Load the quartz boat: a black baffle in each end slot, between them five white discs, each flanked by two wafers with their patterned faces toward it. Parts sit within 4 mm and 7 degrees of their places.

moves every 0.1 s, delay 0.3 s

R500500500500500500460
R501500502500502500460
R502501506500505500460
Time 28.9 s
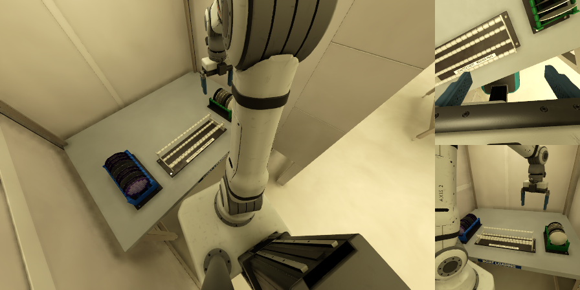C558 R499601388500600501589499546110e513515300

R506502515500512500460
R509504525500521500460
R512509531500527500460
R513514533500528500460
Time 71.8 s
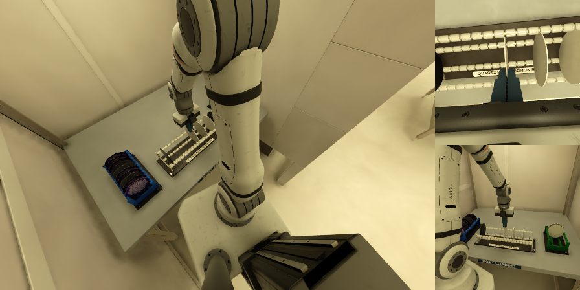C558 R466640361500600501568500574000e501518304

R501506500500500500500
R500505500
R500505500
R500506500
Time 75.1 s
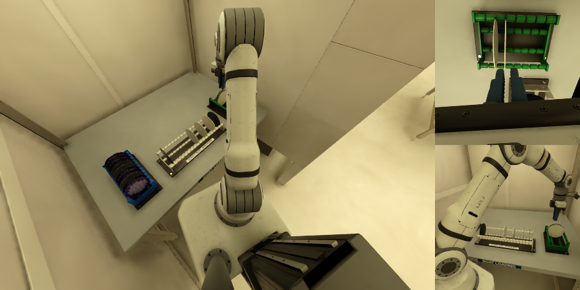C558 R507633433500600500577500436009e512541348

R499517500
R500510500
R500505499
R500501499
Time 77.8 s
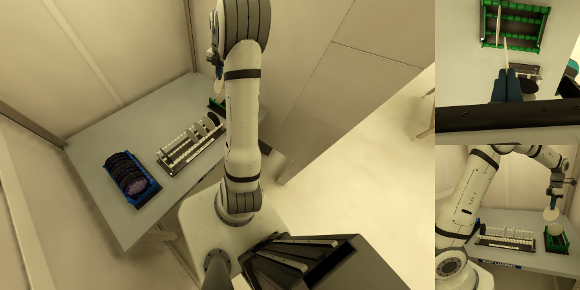C558 R498612418500600501591500458000e509526327

R466500442499470501500
R466499443500470501500
R465499443500469500500
R465500443500469500500
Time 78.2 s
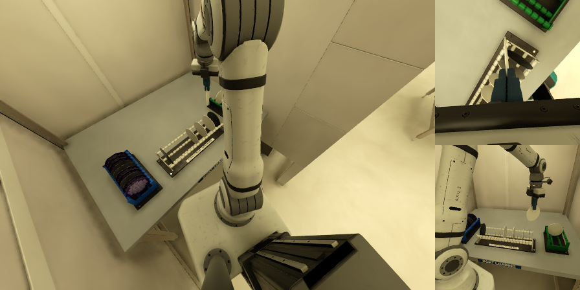C558 R483612395501600501600499500000e507518309

R465501443499470500500
R466503445499471501500
R468511449499473500500
R473521457499477500500
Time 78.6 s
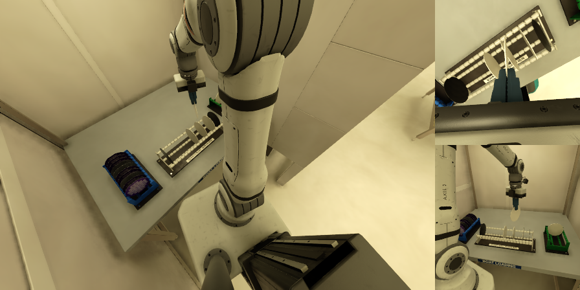C558 R469612372500600502591499542000e508515294

R482534472499485500500
R491542486499492501500
R497545496
R499541499
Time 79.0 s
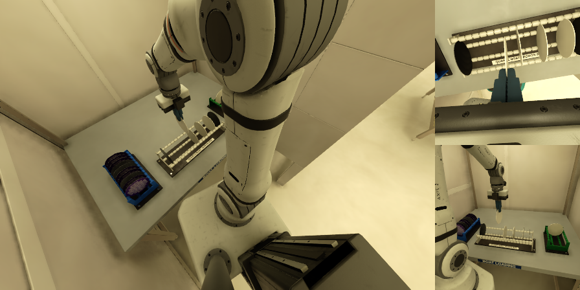C558 R457618352500600501570499571000e508514289

R500533500
R500523500
R500513500
R500506500
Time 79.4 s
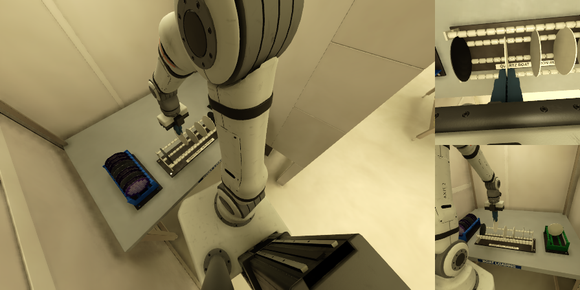C558 R456635350500600500567500574000e501516297

R500502500
hold
hold
R500500500
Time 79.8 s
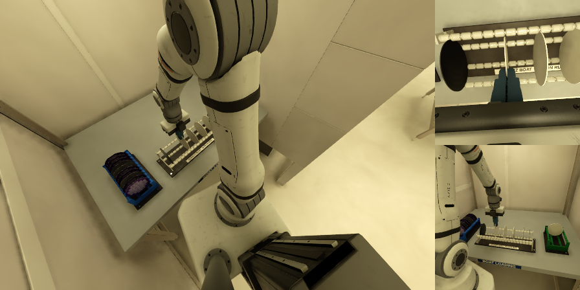C558 R456640350500600500567500574000e499517299

R500502500
R500505500
R500506500
R500506500
R500506500
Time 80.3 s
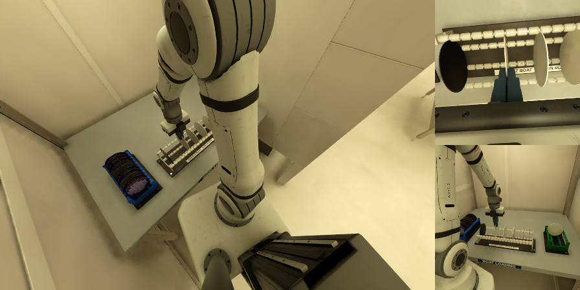C558 R456641350500600500567500574000e498517300

R500506500
R500506500
R500505500
R500503500
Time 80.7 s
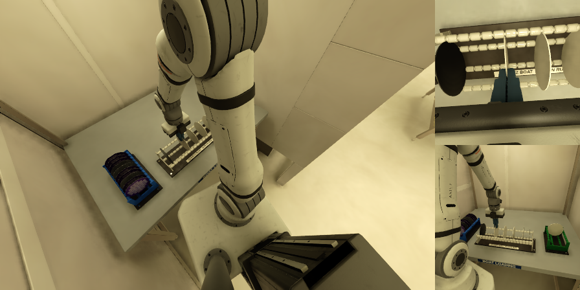C558 R456644350500600500568500574000e497518301

hold
hold
R500500500500500500510
R500500500500500500509
hold
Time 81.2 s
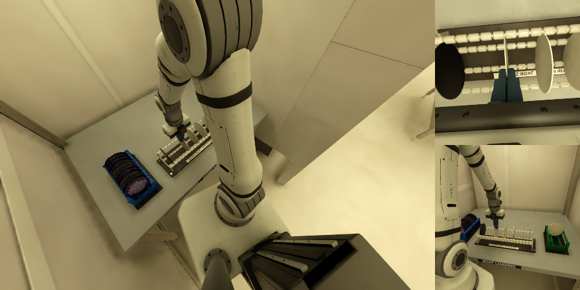C558 R456645350500600500568500574000e496518302

hold
R500498500
R500492500
R500484500
R501473501500501500500
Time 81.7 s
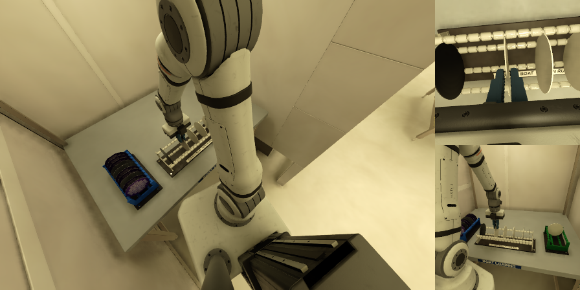C558 R456645350500600500568500574009e496518302

R503466507500503500500
R511467520500510500500
R519474534500517500500
R526485549500525500500
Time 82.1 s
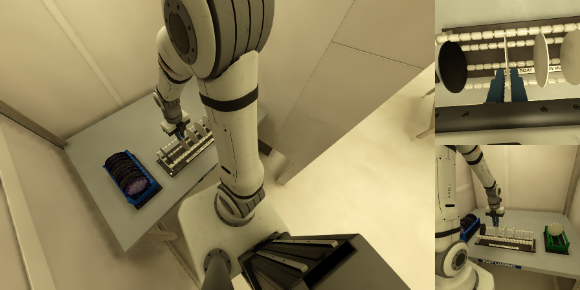C558 R456637351500600500568500573009e501516297

R531492557500529500500
R533498561500531500500
R534500563500532499500
R534501563500532499500
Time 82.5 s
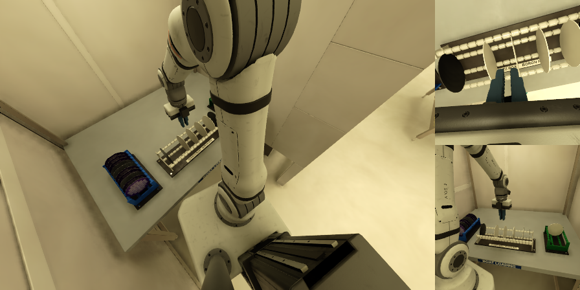C558 R464628366499600500585501552009e504517302

R534501563500532499500
R534501562501532499500
R534501562501532499500
R534501563501532499500
